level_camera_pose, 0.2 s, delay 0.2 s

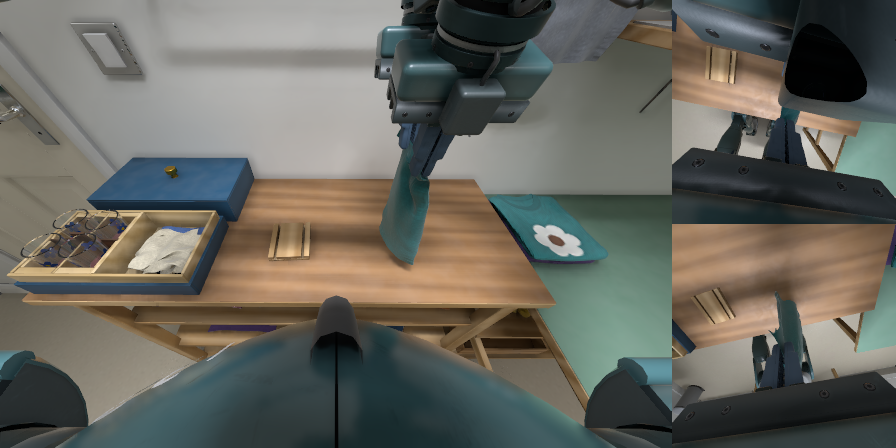R 106 158 306, 0 98 -21, 100 -1 -1, 4. L 106 157 240, 1 98 21, 100 -1 0, 2. Base. Head 0 48. Camera 428, 0 74 67, 100 0 0
R527540327500598479600499499004 L527539310501598521600499500002 B500500500 E500500

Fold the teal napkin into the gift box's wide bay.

R526539326500598479600499499000 L526539310501598521600499500000 B499561500
